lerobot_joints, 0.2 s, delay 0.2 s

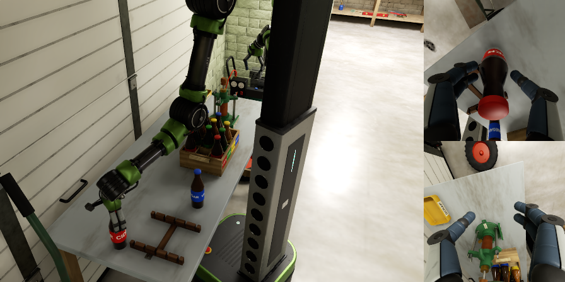R joints 52 15 81 36 -80 113, 446 -579 243, 0 0 -100, -97 -24 0, 68, tips 0 -43 145, 12 42 147, -12 42 147. L joints 91 10 67 38 -91 69, 143 629 121, 0 -1 -100, 96 -28 0, 56, tips 0 37 146, 12 -36 147, -12 -36 147. Torso joints 837. Base. Camera -654 1040 1040, 54 -62 -56, -74 -67 2
{"right_j1.pos": 51.6, "right_j2.pos": 15.0, "right_j3.pos": 81.4, "right_j4.pos": 36.3, "right_j5.pos": -79.6, "right_j6.pos": 113.4, "right_grip.pos": 54, "right_thumb_x.pos": 0.0, "right_thumb_y.pos": -42.9, "right_thumb_z.pos": 145.4, "right_index_x.pos": 11.5, "right_index_y.pos": 42.1, "right_index_z.pos": 146.9, "right_middle_x.pos": -11.5, "right_middle_y.pos": 42.1, "right_middle_z.pos": 146.9, "left_j1.pos": 91.0, "left_j2.pos": 10.2, "left_j3.pos": 66.9, "left_j4.pos": 38.1, "left_j5.pos": -91.2, "left_j6.pos": 68.8, "left_grip.pos": 45, "left_thumb_x.pos": 0.0, "left_thumb_y.pos": 37.4, "left_thumb_z.pos": 145.7, "left_index_x.pos": 11.5, "left_index_y.pos": -36.3, "left_index_z.pos": 146.7, "left_middle_x.pos": -11.5, "left_middle_y.pos": -36.1, "left_middle_z.pos": 146.6, "t1.pos": 836.7, "forward.pos": 0.0, "left.pos": 0.0, "turn_left.pos": 0.0}

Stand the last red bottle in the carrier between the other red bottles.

{"right_j1.pos": 51.6, "right_j2.pos": 15.0, "right_j3.pos": 81.4, "right_j4.pos": 36.3, "right_j5.pos": -79.6, "right_j6.pos": 113.4, "right_grip.pos": 54, "right_thumb_x.pos": 0.0, "right_thumb_y.pos": -43.2, "right_thumb_z.pos": 145.4, "right_index_x.pos": 11.5, "right_index_y.pos": 42.5, "right_index_z.pos": 146.9, "right_middle_x.pos": -11.5, "right_middle_y.pos": 42.5, "right_middle_z.pos": 146.9, "left_j1.pos": 91.0, "left_j2.pos": 11.0, "left_j3.pos": 63.1, "left_j4.pos": 38.2, "left_j5.pos": -88.6, "left_j6.pos": 66.6, "left_grip.pos": 45, "left_thumb_x.pos": 0.0, "left_thumb_y.pos": 37.7, "left_thumb_z.pos": 145.8, "left_index_x.pos": 11.5, "left_index_y.pos": -36.7, "left_index_z.pos": 146.8, "left_middle_x.pos": -11.5, "left_middle_y.pos": -36.5, "left_middle_z.pos": 146.6, "t1.pos": 836.8, "forward.pos": 0.2, "left.pos": 0.0, "turn_left.pos": 0.0}
